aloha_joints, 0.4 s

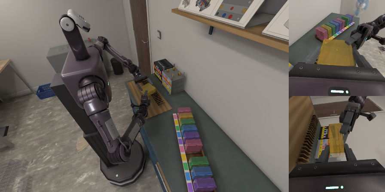R joints 11 43 -65 107 4 17 -61, 390 66 204, 42 91 0, 1 -1 100, 41. L joints 70 81 -110 120 -4 20 52, 411 129 230, 32 -86 -41, -94 -34 0, 98. Torso joints 899. Base. Camera 225 -732 943, 13 72 -68, 96 -27 -10
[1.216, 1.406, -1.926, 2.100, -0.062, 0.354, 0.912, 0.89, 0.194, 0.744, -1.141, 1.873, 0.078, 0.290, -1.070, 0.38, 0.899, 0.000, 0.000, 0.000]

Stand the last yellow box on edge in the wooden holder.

[1.217, 1.409, -1.926, 2.101, -0.063, 0.356, 0.913, 1.00, 0.195, 0.742, -1.141, 1.870, 0.077, 0.290, -1.069, 0.34, 0.899, 0.000, 0.000, 0.000]
